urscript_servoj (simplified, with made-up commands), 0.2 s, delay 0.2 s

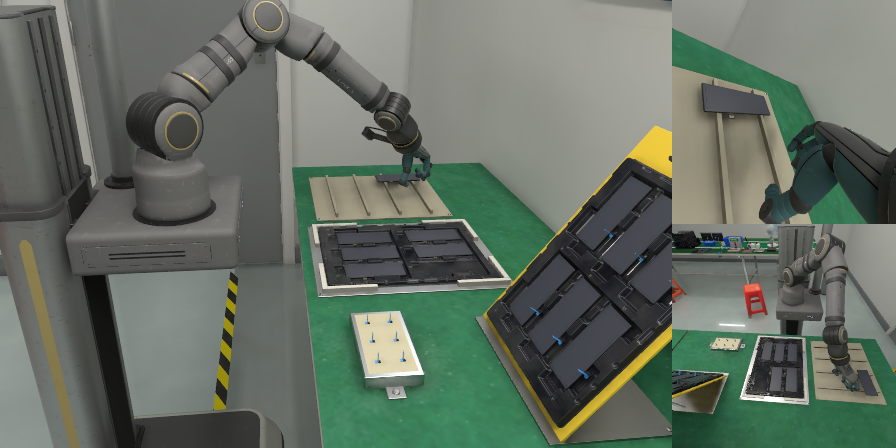R joints -40 47 -30 90 75 28 -74, 570 213 36, 0 -1 -100, 81 59 -1, 32, tips 13 9 91, 13 70 92, 5 37 62. Torso joints 524. Base. Camera 242 -985 497, 11 90 -42, 99 -11 1
servoj([-0.7012, 0.8218, -0.5170, 1.5630, 1.3131, 0.4810, -1.2868])
rq_move(154)
set_thumb([0.013, 0.009, 0.091])
set_index([0.013, 0.070, 0.092])
set_middle([0.005, 0.037, 0.062])
set_torso([0.524])
set_base([0.000, 0.000, 0.0000])

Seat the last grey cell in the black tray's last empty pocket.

servoj([-0.5973, 1.0637, -0.3846, 1.0811, 1.1396, 0.9634, -1.6261])
rq_move(153)
set_thumb([0.012, 0.009, 0.091])
set_torso([0.525])
set_base([0.000, 0.000, 0.0001])
